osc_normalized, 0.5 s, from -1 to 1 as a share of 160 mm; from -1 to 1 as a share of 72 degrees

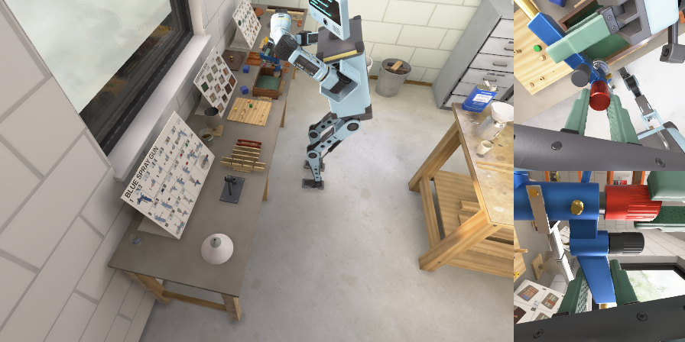R 492 -48 1097, 8 100 5, -25 -3 97, 28. L 414 -58 1141, 0 1 -100, -72 -69 -1, 25. Base. Camera 255 1608 2079, 10 -60 -79, -98 -18 1

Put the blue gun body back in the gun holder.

[0.000, 0.000, 0.000, 0.000, 0.000, 0.000, 1.00, -0.001, -0.001, -0.003, 0.000, 0.011, -0.804, 1.00, 0.000, 0.000, 0.000]
